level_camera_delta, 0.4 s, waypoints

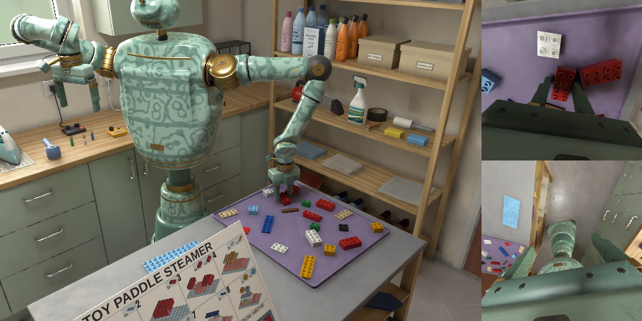R -487 393 1151, 0 100 0, -94 0 35, 110. L 153 814 1294, 1 100 0, 92 -1 39, 41. Base. Camera 838, 0 45 89, 100 1 0

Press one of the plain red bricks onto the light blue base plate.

R500500500 L500500500500500500480 B500500500
